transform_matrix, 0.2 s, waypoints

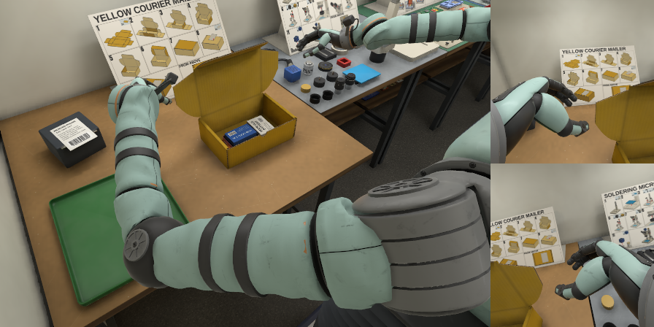R 659 -246 186, 37 76 -53, 90 -44 0, 40, tips 12 13 104, 18 65 106, 3 66 105. L 695 204 197, 27 -67 -69, -96 -20 -18, 39, tips 12 -13 104, 18 -65 105, 3 -66 105. Base. Camera 49 453 647, 55 -43 -72, -62 -79 0
right matrix: 0.237 0.898 0.372 0.659 0.476 -0.441 0.761 -0.246 0.847 -0.003 -0.531 0.186; gripper: 0.040; thumb: 0.012 0.013 0.104; index: 0.018 0.065 0.106; middle: 0.003 0.066 0.105
left matrix: 0.022 -0.963 0.270 0.695 -0.711 -0.205 -0.673 0.204 0.703 -0.177 -0.688 0.197; gripper: 0.039; thumb: 0.012 -0.013 0.104; index: 0.018 -0.065 0.105; middle: 0.003 -0.066 0.105
base: 0.000 0.000 0.000

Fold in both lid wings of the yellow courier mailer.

right matrix: 0.236 0.898 0.372 0.659 0.476 -0.440 0.761 -0.246 0.847 -0.003 -0.531 0.186; gripper: 0.039; thumb: 0.013 0.013 0.104; middle: 0.003 0.065 0.105
left matrix: 0.173 -0.937 0.302 0.710 -0.520 -0.347 -0.780 0.214 0.836 -0.023 -0.548 0.188; index: 0.018 -0.066 0.105
